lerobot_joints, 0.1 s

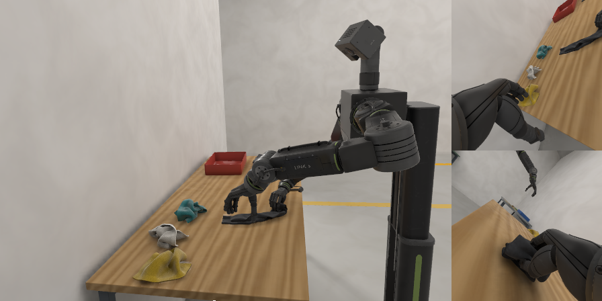R joints 3 42 -22 61 -52 66 63, 394 -281 18, 19 49 -85, 30 80 53, 3, tips 14 37 102, 18 52 105, 4 52 105, -11 48 102, -23 49 92. L joints 62 89 -77 112 96 -36 -18, 459 354 272, 7 -5 -100, -82 57 -8, 66, tips 12 0 104, 18 -78 105, 4 -79 105, -11 -79 102, -23 -80 90. Torso joints 862. Base. Camera 302 1256 676, 21 -95 -22, -98 -20 -6
{"right_j1.pos": 2.9, "right_j2.pos": 41.9, "right_j3.pos": -22.0, "right_j4.pos": 61.5, "right_j5.pos": -51.8, "right_j6.pos": 66.0, "right_j7.pos": 62.7, "right_grip.pos": 3, "right_thumb_x.pos": 14.1, "right_thumb_y.pos": 36.5, "right_thumb_z.pos": 101.6, "right_index_x.pos": 17.8, "right_index_y.pos": 51.7, "right_index_z.pos": 105.0, "right_middle_x.pos": 3.7, "right_middle_y.pos": 51.6, "right_middle_z.pos": 104.6, "right_ring_x.pos": -10.6, "right_ring_y.pos": 48.2, "right_ring_z.pos": 102.3, "right_little_x.pos": -23.4, "right_little_y.pos": 48.6, "right_little_z.pos": 91.8, "left_j1.pos": 62.0, "left_j2.pos": 88.9, "left_j3.pos": -76.8, "left_j4.pos": 112.3, "left_j5.pos": 96.0, "left_j6.pos": -35.7, "left_j7.pos": -18.3, "left_grip.pos": 82, "left_thumb_x.pos": 12.4, "left_thumb_y.pos": -0.2, "left_thumb_z.pos": 104.3, "left_index_x.pos": 17.8, "left_index_y.pos": -78.5, "left_index_z.pos": 105.1, "left_middle_x.pos": 3.7, "left_middle_y.pos": -78.7, "left_middle_z.pos": 105.1, "left_ring_x.pos": -10.5, "left_ring_y.pos": -79.0, "left_ring_z.pos": 102.5, "left_little_x.pos": -23.0, "left_little_y.pos": -80.1, "left_little_z.pos": 89.5, "t1.pos": 862.1, "forward.pos": 0.0, "left.pos": 0.0, "turn_left.pos": 0.0}

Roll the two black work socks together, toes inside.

{"right_j1.pos": 2.8, "right_j2.pos": 42.3, "right_j3.pos": -22.3, "right_j4.pos": 62.6, "right_j5.pos": -52.3, "right_j6.pos": 65.0, "right_j7.pos": 63.8, "right_grip.pos": 0, "right_thumb_x.pos": 14.7, "right_thumb_y.pos": 44.6, "right_thumb_z.pos": 98.4, "right_index_x.pos": 17.3, "right_index_y.pos": 42.8, "right_index_z.pos": 102.0, "right_middle_x.pos": 3.8, "right_middle_y.pos": 48.1, "right_middle_z.pos": 103.3, "right_ring_x.pos": -10.4, "right_ring_y.pos": 48.0, "right_ring_z.pos": 101.6, "right_little_x.pos": -23.4, "right_little_y.pos": 48.3, "right_little_z.pos": 91.8, "left_j1.pos": 62.0, "left_j2.pos": 88.9, "left_j3.pos": -76.8, "left_j4.pos": 112.3, "left_j5.pos": 96.0, "left_j6.pos": -35.8, "left_j7.pos": -18.3, "left_grip.pos": 82, "left_thumb_x.pos": 12.4, "left_thumb_y.pos": 0.0, "left_thumb_z.pos": 104.3, "left_index_x.pos": 17.8, "left_index_y.pos": -78.3, "left_index_z.pos": 105.1, "left_middle_x.pos": 3.7, "left_middle_y.pos": -78.6, "left_middle_z.pos": 105.1, "left_ring_x.pos": -10.5, "left_ring_y.pos": -79.2, "left_ring_z.pos": 102.4, "left_little_x.pos": -22.9, "left_little_y.pos": -80.1, "left_little_z.pos": 89.4, "t1.pos": 862.1, "forward.pos": 0.0, "left.pos": 0.1, "turn_left.pos": 0.0}
